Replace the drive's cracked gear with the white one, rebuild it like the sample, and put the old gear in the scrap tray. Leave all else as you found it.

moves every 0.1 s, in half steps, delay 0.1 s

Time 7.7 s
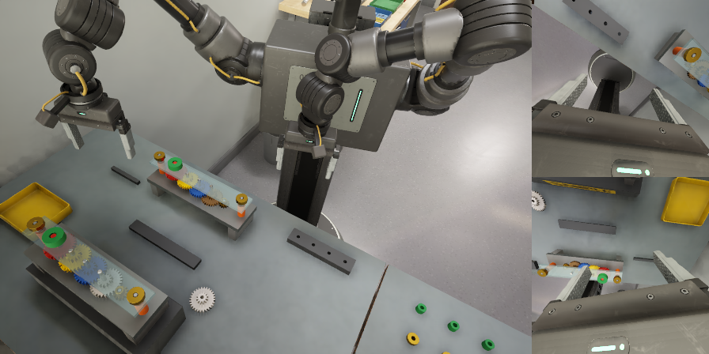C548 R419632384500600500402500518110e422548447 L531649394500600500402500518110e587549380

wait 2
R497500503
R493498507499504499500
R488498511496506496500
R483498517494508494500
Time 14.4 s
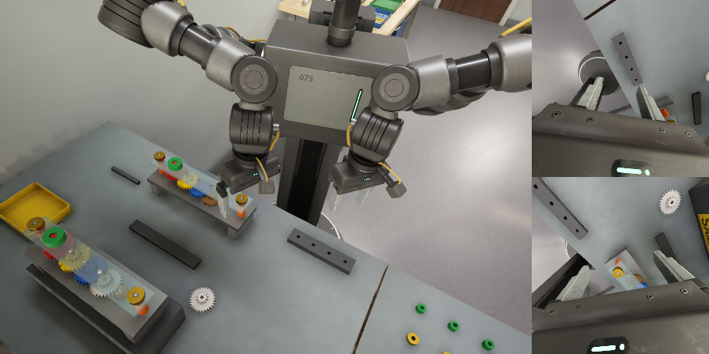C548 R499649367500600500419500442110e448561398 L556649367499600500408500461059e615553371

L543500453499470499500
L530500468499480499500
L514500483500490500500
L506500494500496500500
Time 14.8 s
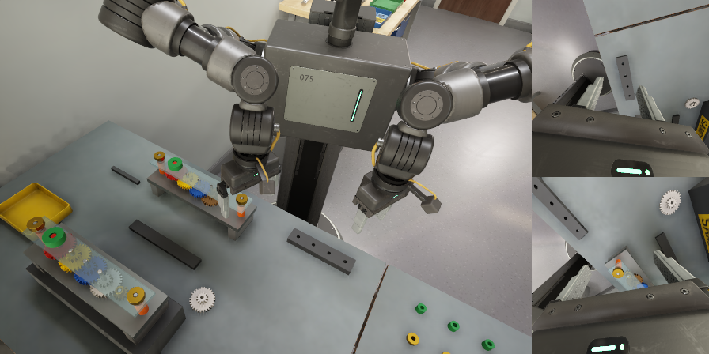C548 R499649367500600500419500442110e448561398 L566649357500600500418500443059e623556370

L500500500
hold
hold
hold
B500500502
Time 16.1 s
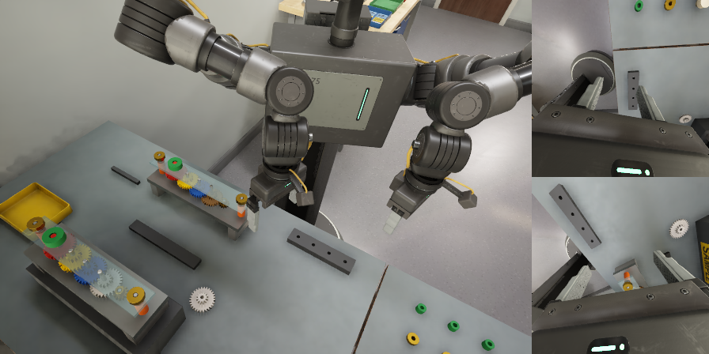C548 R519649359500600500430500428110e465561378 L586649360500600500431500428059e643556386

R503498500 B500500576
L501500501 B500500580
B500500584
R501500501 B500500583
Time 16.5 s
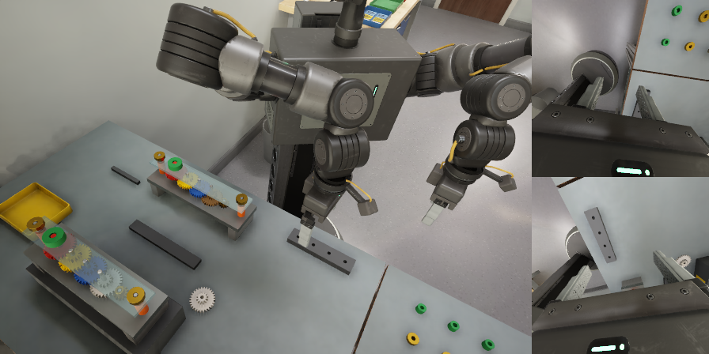C548 R544649354500600500449500414110e488561361 L610649371500600500448500414059e659556409

B500500585
B500500584
B500500584
B500500579
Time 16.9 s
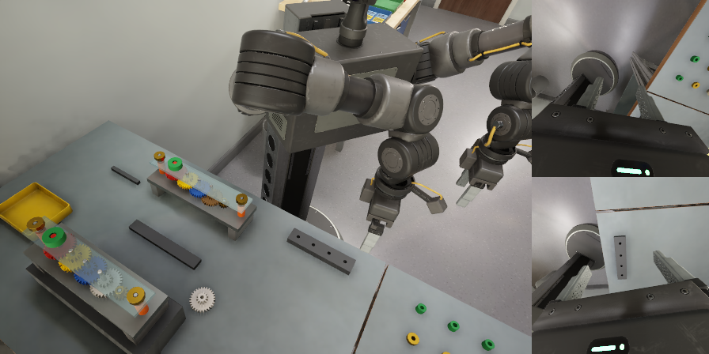C548 R569649355500600500468500405110e509561351 L630649385500600500468500405059e669556429

B500500574
B500500569
B500500562
R497500500 B500500556
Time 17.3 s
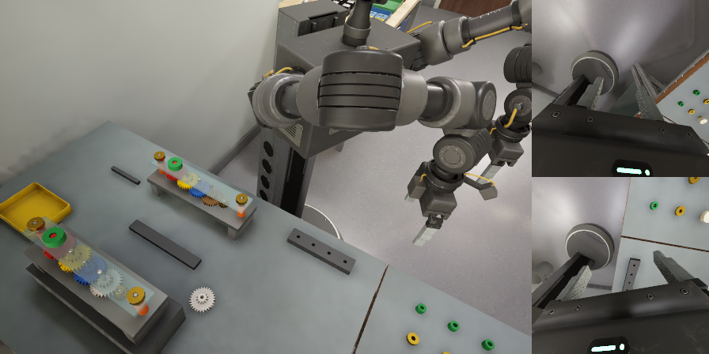C548 R594649362500600500489500401110e536561344 L646649404500600500489500401059e675556456

B500500547
B500500538
B500500528
R496500499 L497498497 B500500518
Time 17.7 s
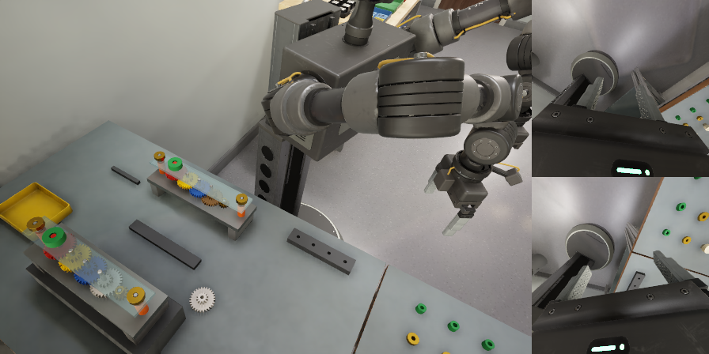C548 R610649370500600500505500400110e557561343 L655649419500600500504500400059e676556476

B499500508
R497500497500502500500 L497500497 B493500505
B479500509
B463499517
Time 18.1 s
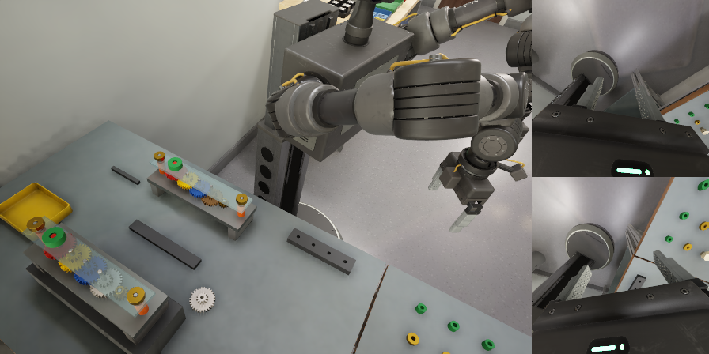C548 R612650371500600500507500400110e558561344 L656649422500600500507500400059e675556478

B450499524
R491492514 L491492514 B444499526
B442499526
B449499524
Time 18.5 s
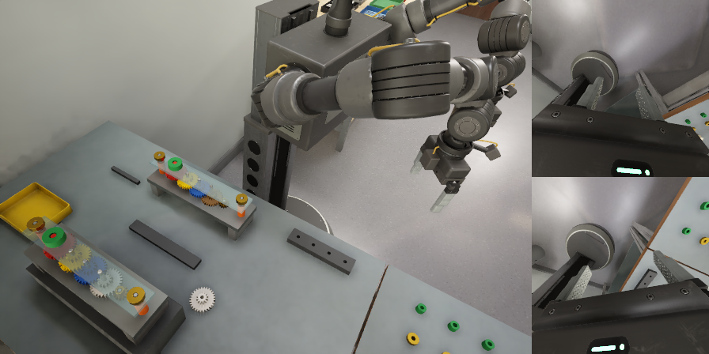C548 R601649390500600500513500401110e549561361 L642649444500600500514500401059e655556504

B460499519
R504504493 L504504493 B475500512
B490500503
B499500495
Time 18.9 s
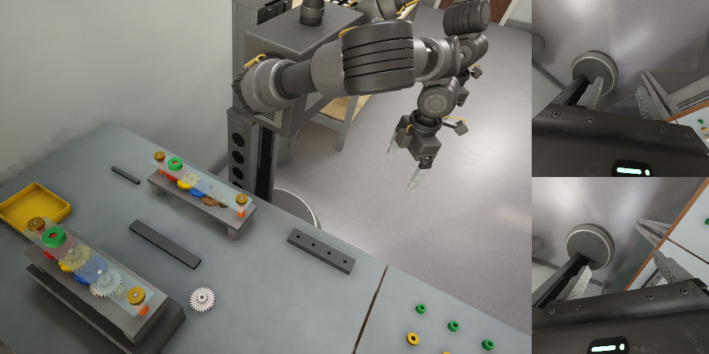C548 R594649402500600500518500402110e545561368 L632649458500600500519499402059e645556515

B501500487
B500500480
B500500472
R494496503 B500500465
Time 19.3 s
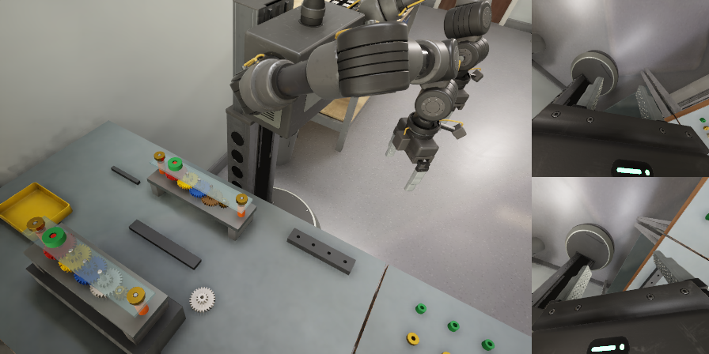C548 R591650398500600500514500401110e538561367 L631650453500600500515500401059e646556509

L499500499 B500500459
B500500452
R500502497 B500500446
L499498499 B500500441
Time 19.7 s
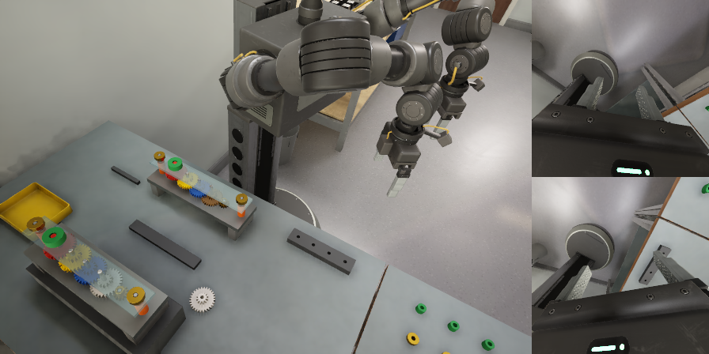C548 R578649391500600500502500400110e521561366 L625650440500600500502500400059e647556492

B500500436
B500500429
B500500425
R499500499 L499500499 B500500423
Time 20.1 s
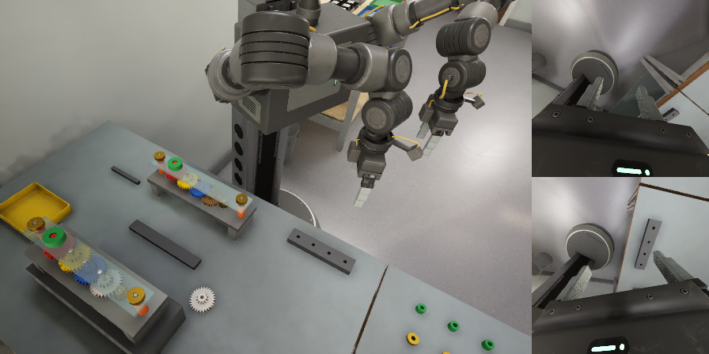C548 R560649383500600500485500401110e502561368 L615649424500600500485500401059e645556474

B500500418
B500500415
B500500414
B500500413
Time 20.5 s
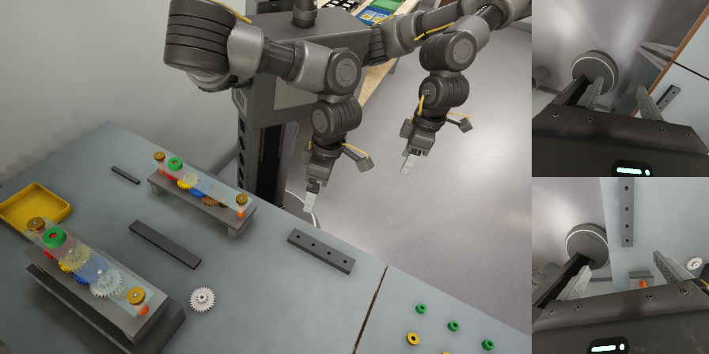C548 R534649378500600500463500407110e474561376 L596649404500600500463500407059e637556446

R499500501 B500500411
L499500501 B500500411
B500500411
B500500414
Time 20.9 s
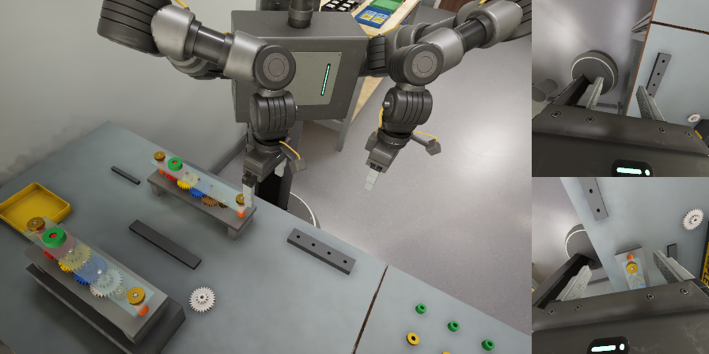C548 R501650379500600500438500422110e439561397 L568649387500600500438500421059e617556413

R501498501 B500500415
B500500417
B500500420
B500500425
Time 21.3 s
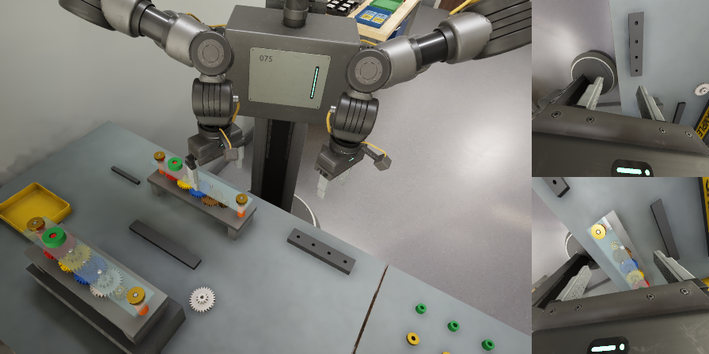C548 R474649388500600500421500439110e419561420 L541649380500600500421500438059e595556393

B500500428
B500500433
L503500500 B500500438
B500500444
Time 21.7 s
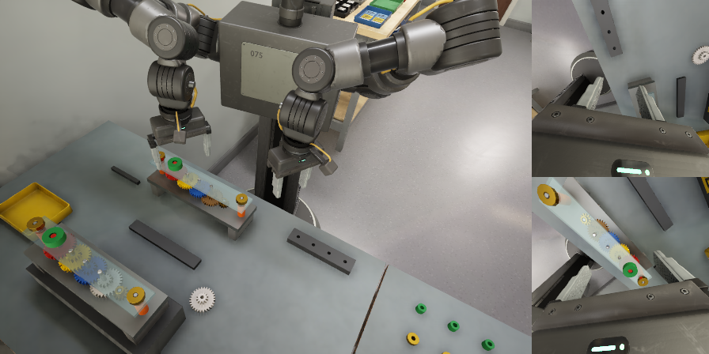C548 R453649401500600500410500456110e407561442 L517649379500600500410500456059e574556381

B500500450
R501500499 B500500457
B500500464
B500500471
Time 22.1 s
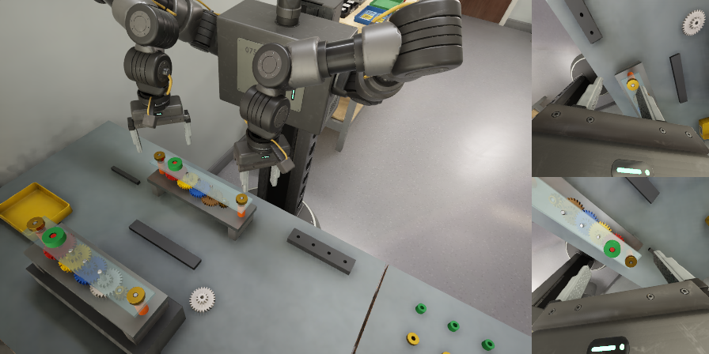C548 R441649411500600500405500469110e401561457 L502649381500600500405500469059e559556375

R503500500 B500500478
L503500500 B500500485
R503500497
hold
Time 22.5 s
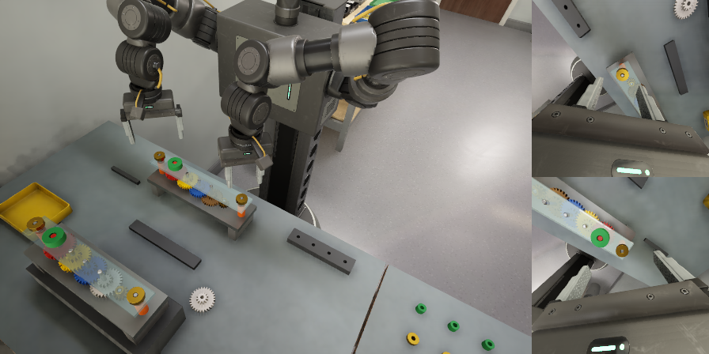C548 R437649416500600500403500474110e400561463 L495649382500600500403500474059e554556374

hold
hold
hold
L500498500
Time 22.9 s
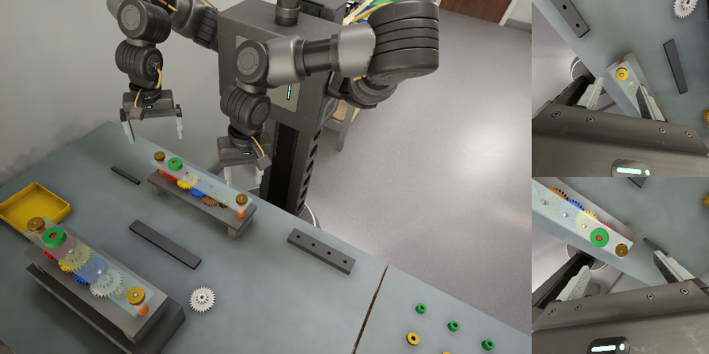C548 R437649416500600500403500475110e400561463 L495649382500600500403500474059e554556374

hold
hold
R500510500500500500460 L500508500500516500481
R497524500500500500460 L497518500500534500500
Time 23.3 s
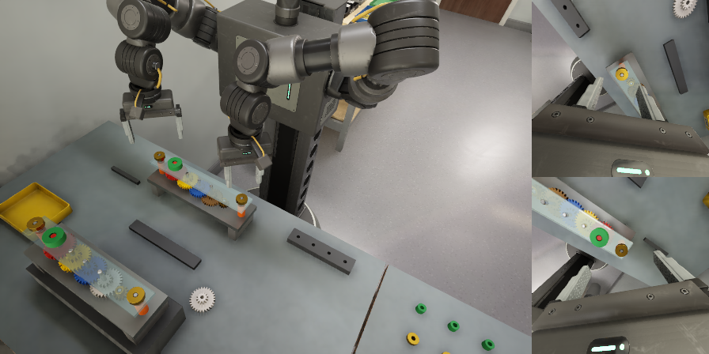C548 R437649416500600500403500475110e400561463 L496649382500600500403500474059e554556374

R497542500500500500460 L497532500500554500500
R496552499500500500460 L496542499500564500500
R497552500500500500460 L497554500500556500500
R500544500500500500470 L499556499500538500500
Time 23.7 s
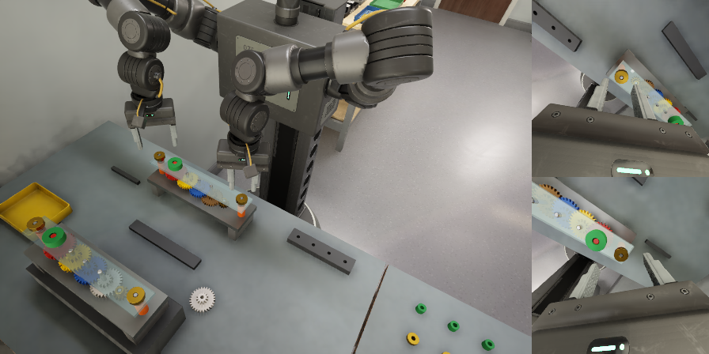C548 R436657416500600500403500474070e398566460 L495655382500600500400500508040e552559372

R500536500 L500548500500520500500
R500528500 L500532500
R501518501 L501518501e493506498
L501506501500500500500
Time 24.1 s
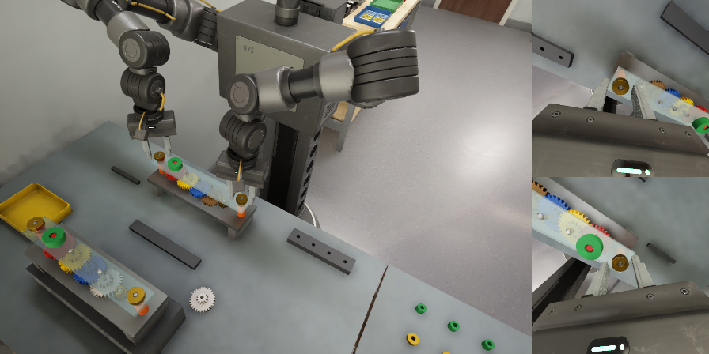C548 R436666415500600500403500474040e397572456 L495665382500600500403500526040e547565369

hold
hold
R500498500500500500460 L500498500500500500460
hold
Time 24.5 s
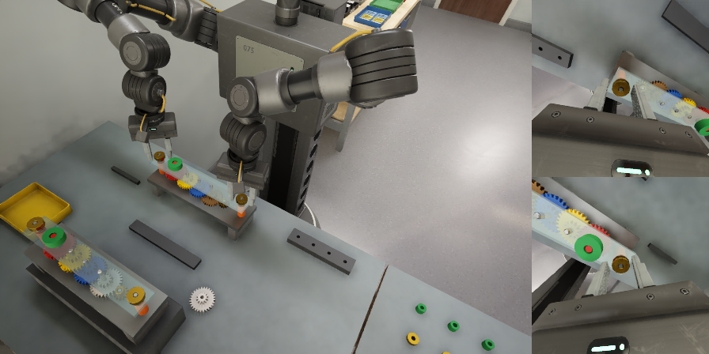C548 R436666416500600500403500474040e397572456 L495666382500600500403500526040e547564369

R500500500 L499500501
hold
hold
hold
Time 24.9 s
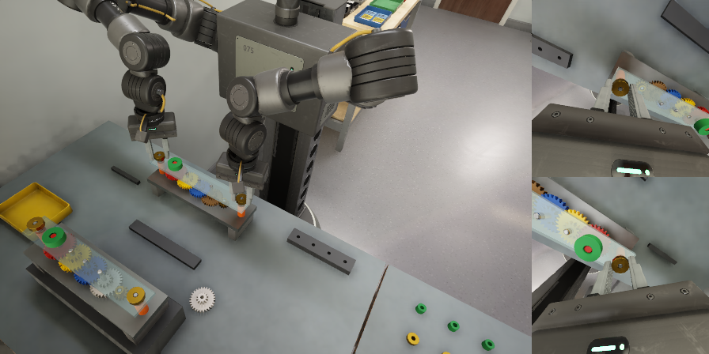C548 R436666415500600500403500474028e397572456 L495666382500600500403500526028e547564369

R501500501500492500500 L500500500500492500500
R500500500500456500500e504490501 L500500500500454500500
R500500500500416500500 L500500500500412500500
R500500500500394500500 L500500500500390500500
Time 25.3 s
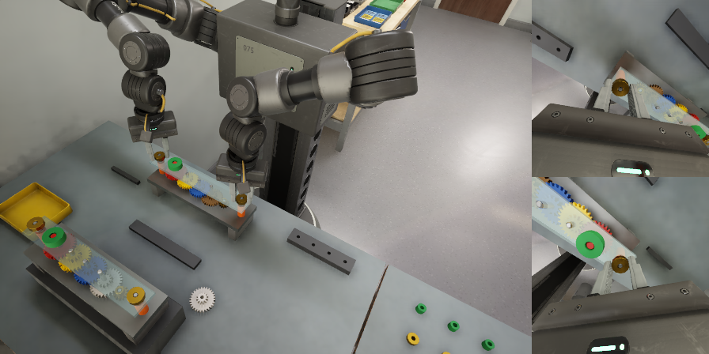C548 R436666415500600500410500455028e397571456 L495666382500600500400500505028e548565369

R500500500500388500500e506490503 L500500500500384500500e503508494
R501500501500386500500 L500500500500382500500
R501500501500388500500 L500500500500384500500
R501500501500388500500e507488502 L500500500500384500500
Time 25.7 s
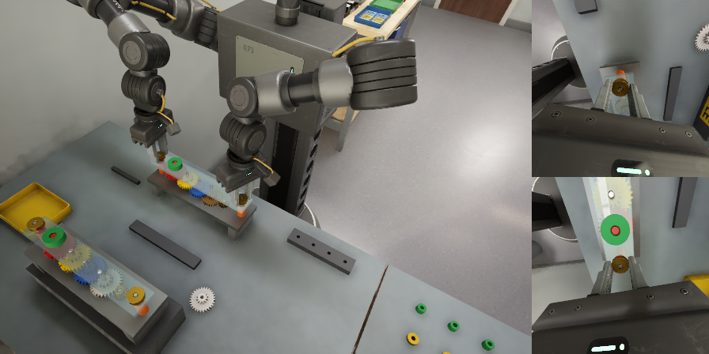C548 R436666415500600500469500405028e398569457 L495666382500600500428500430028e548567367

R501500501500388500500 L501500501500384500500
R501500501500388500500 L501500501500384500500e499506499
R501500501500388500500 L501500501499384499500
R501500501500388500500e508488503 L501500501499384499500
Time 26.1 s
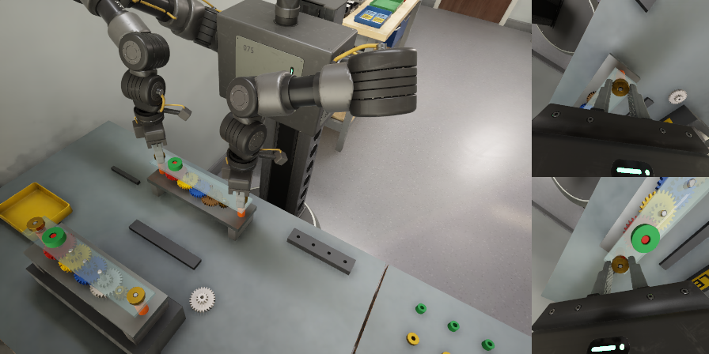C548 R436666415500600500555500417028e400567457 L495666382500600500513500401028e549569366

R500500503500390500500 L501500501500386500500
R500500503500388500500 L501500501500384500500
R500500503500386500500e507490502 L501500501500384500500e499506496
R500500503500388500500 L501500501500384500500
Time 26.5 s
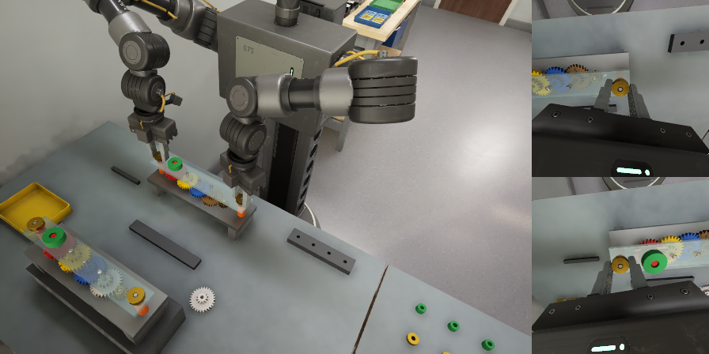C548 R436666415500600500598500481028e401564457 L495665382500600500581500442028e549571364

R500500503500388500500 L500500503500382500500
R500500503500388500500e508490503 L500500503500382500500
R500500503500388500500 L500500503500384500500
R500500503500386500500 L500500503500384500500e497506497
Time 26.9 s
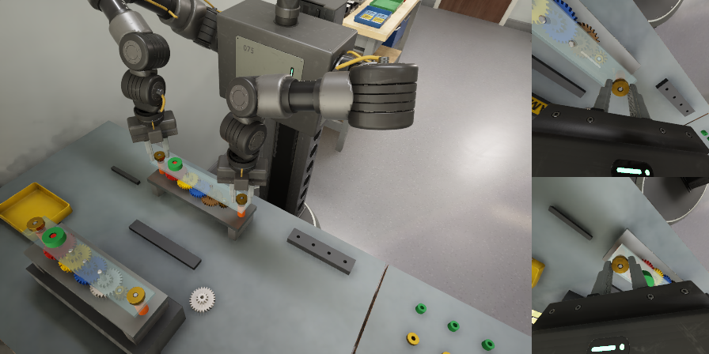C548 R436666415500600500588500548028e403563458 L495665382500600500599500511028e549573364

R500500503500386500500 L500500503500384500500
R500500503500388500500e510488502 L500500503500384500500
R500500503500390500500 L500500503500384500500
R499500501500390500500e493508501 L500500503500384500500e497506497
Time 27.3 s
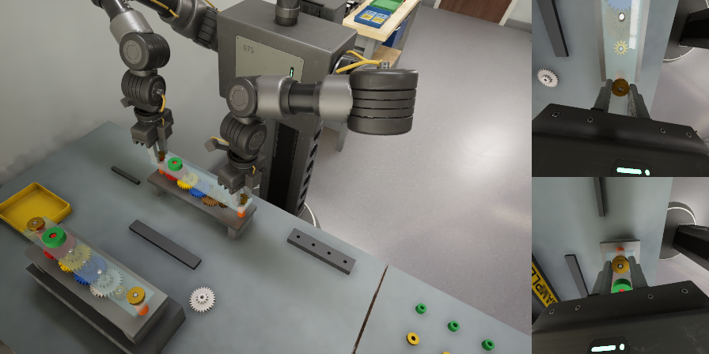C548 R436666415500600500526500596028e405561458 L495665382500600500560500580028e549574363

R499500501500386500500 L499500501500382500500
R499500501500386500500 L499500501500384500500
R499500501500396500500 L499500501500392500500
R499500501500432500500 L499500501500428500500e499502499
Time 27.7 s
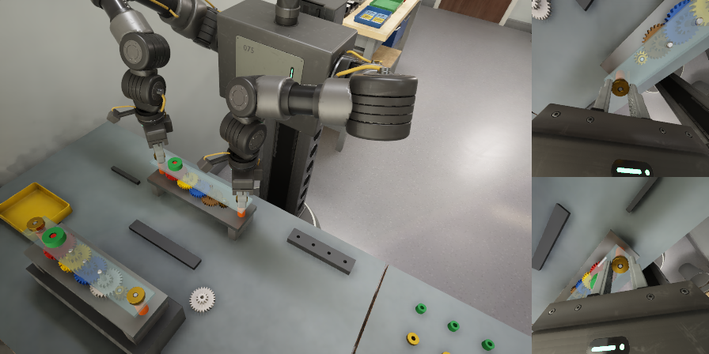C548 R436665415500600500442500581028e404561458 L495665382500600500472500596028e549577361

R499500501500474500500 L499500501500472500500
hold
hold
R499500501500512500515 L499500501500512500515
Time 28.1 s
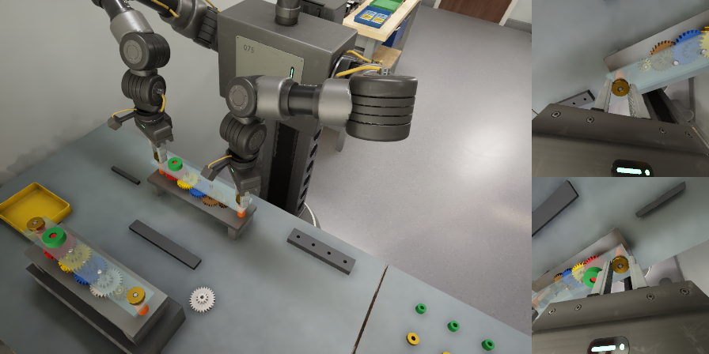C548 R436665415500600500433500574028e404561458 L495665382500600500460500592028e549576362

R499500501500530500509 L499500501500530500509
R500500500500566500500e497504500 L499500501500566500500
R500500500500598500500 L500500500500598500500
R501500501500614500500 L503500500500614500500
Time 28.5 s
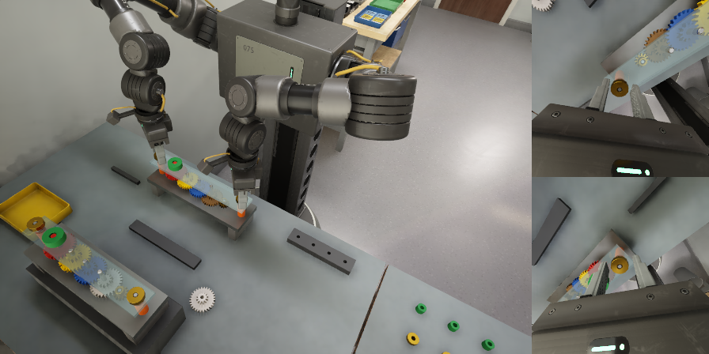C548 R436666416500600500469500595037e404562458 L494665382500600500502500600037e549576362

R501500499500618500500e492508500 L501500499500618500500e498488507
R500500500500620500500 L500500500500620500500
R500500500500620500500 L500498500500620500500
R501500501500618500500e492508500 L501500501500618500500e498490507
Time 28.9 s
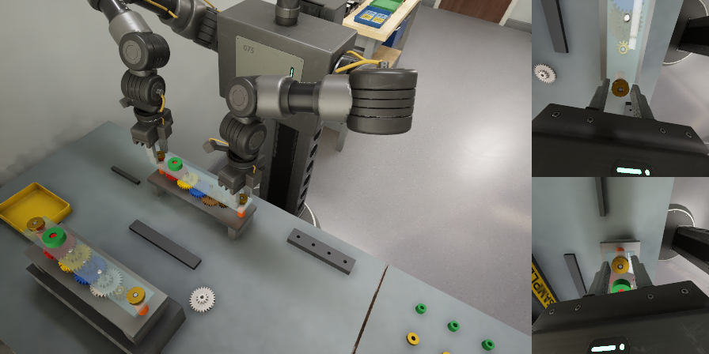C548 R436666416500600500542500591037e402563458 L495665382500600500570500572037e549574363

R500500500500620500500 L500500500500620500500
R500498500500620500500 L500500500500620500500
R500500500500618500500e493508498 L500498500500618500500e498490507
R500500500500620500500 L500500500500620500500
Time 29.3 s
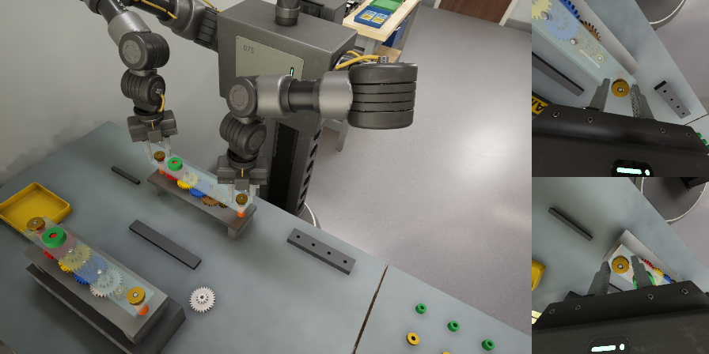C548 R436665416501600500596499528037e400566457 L495665382500600500600500495037e549573364

R501500501500620500500 L500500500500620500500
R501500501500620500500e493510498 L500500500500620500500e498488507
R500500500500620500500 L500500500500620500500
R500500500500620500500 L501500501500620500500
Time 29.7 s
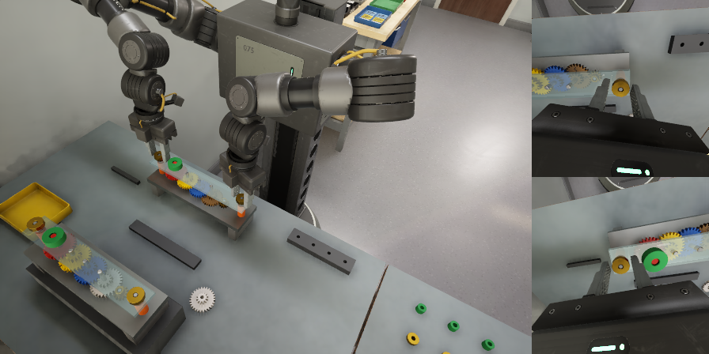C548 R436666416501600500578499437037e398568457 L495665382500600500553500415037e548570365

R500500500500620500500e497508497 L501500501500620500500e500490506
R500500500500620500500 L500500500500620500500
R500500500501618501500 L500500500500618500500
R500500500501618499500 L500498500500618500500e498490507
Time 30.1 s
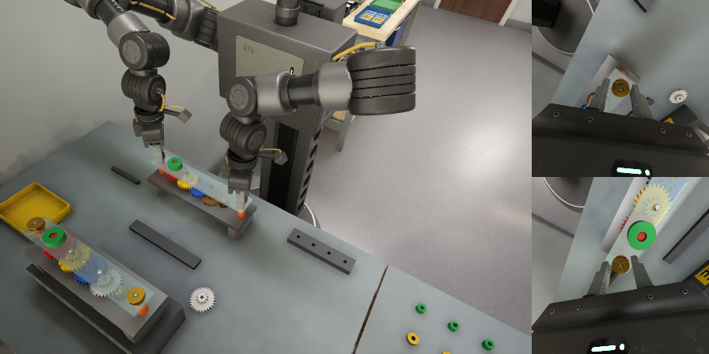C548 R436666416500600499514499401037e397570457 L495666382500600500481500402037e548568366

R500500500500620500500 L500498500500622500500
R499500501500620500500e497506500 L500500500501620499500e500488508
R501500501500620500500 L500500500501618499500
R501500499500618500500 L500500500500618500500
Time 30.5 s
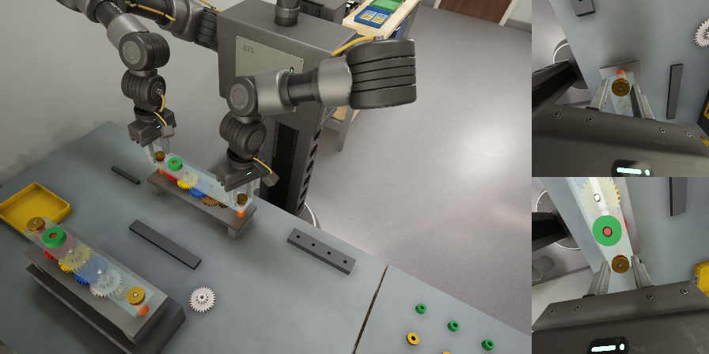C548 R436666416500600500435500424037e396572457 L495666382500600500413500450037e548566368

R500500500500612500500e494508497 L500498500501614501500e498488507
R500500500501574499500 L500500500500574500500
L500500500500530500500
R501500501500506500500
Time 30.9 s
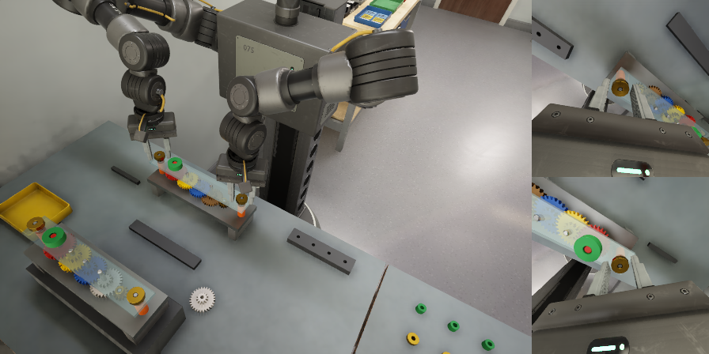C548 R436666415500600500402500479037e395574456 L495665382500600500401500512037e547564369

hold
hold
R500500500500498500463 L500500500500498500463
hold
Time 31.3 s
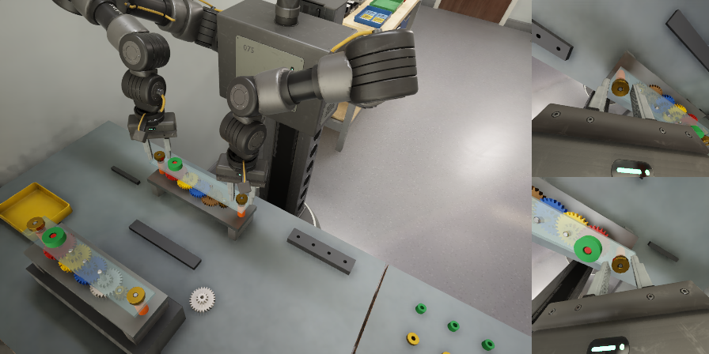C548 R436666416500600500402500479037e395574456 L495665382500600500401500512037e547564369

L500500500500500500500
hold
hold
hold
R500500500500492500500 L500500500500492500500
